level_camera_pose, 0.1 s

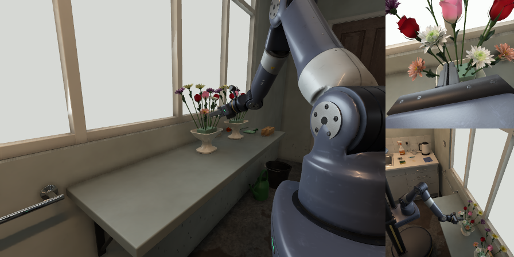R 99 120 909, -71 36 61, 61 -12 78, 3. Base. Camera 324, 0 21 98, 100 0 0
R525530477429536561561488578003 B500500500

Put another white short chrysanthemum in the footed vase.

R524533478429536561561488578005
